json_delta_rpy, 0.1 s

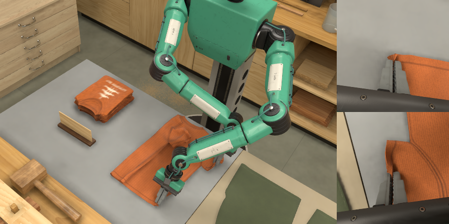R 465 256 16, 31 -2 -95, -7 -100 -1, 3. L 776 174 18, 48 -7 -88, 0 -100 8, 3. Base. Camera 1434 567 1304, -60 -36 -72, -58 81 8

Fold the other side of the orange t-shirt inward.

{"right": {"position": {"x": 0.2, "y": -1.5, "z": 8.9}, "rotation": {"roll": 0.4, "pitch": 0.3, "yaw": 0.1}, "grip": 0.02}, "left": {"position": {"x": 0.1, "y": -1.4, "z": 2.9}, "grip": 0.04}}
